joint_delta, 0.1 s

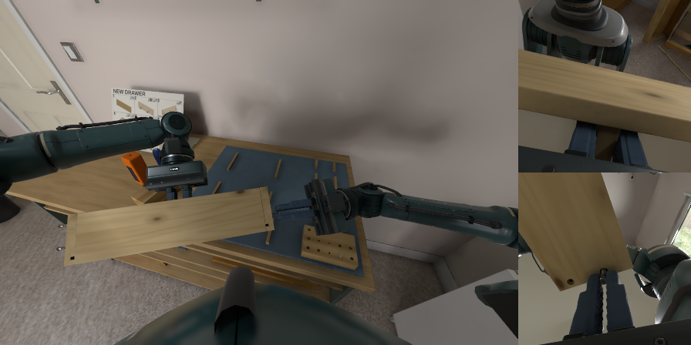R joints 57 66 -84 120 0 48 36, 317 -72 255, -15 98 12, -89 -8 -45, 6. L joints 90 35 -98 92 141 -107 -113, 323 132 235, -82 -8 -56, -9 100 -1, 14. Torso joints 465. Base. Head -5 42. Camera 113 -7 550, 74 -7 -67, -9 -100 0

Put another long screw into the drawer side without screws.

R515498476503519493519494 L504500503504500506504486 B500500500 E499500
